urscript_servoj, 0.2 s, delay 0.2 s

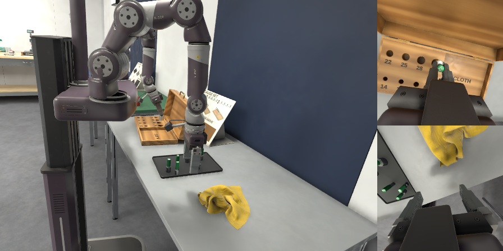R joints 16 28 38 110 2 5 -18, 338 -266 153, -1 0 -100, 1 -100 0, 94. L joints 56 40 36 109 -43 -28 -6, 312 433 122, 42 5 -91, 13 -99 0, 15. Torso joints 896. Base. Camera 128 -992 562, 24 91 -34, 97 -22 9
servoj([0.2775, 0.4856, 0.6596, 1.9175, 0.0296, 0.0841, -0.3157]) # right
rq_move(0) # right
servoj([0.9737, 0.6931, 0.6200, 1.8964, -0.7516, -0.4847, -0.1018]) # left
rq_move(214) # left
set_torso([0.896])
set_base([0.000, 0.000, 0.0000])

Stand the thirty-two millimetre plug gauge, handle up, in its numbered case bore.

servoj([0.2781, 0.4847, 0.6604, 1.9194, 0.0253, 0.0818, -0.3120]) # right
servoj([0.9851, 0.7794, 0.6384, 1.8110, -0.7234, -0.4986, -0.1269]) # left
rq_move(255) # left
set_base([0.000, 0.000, -0.0001])
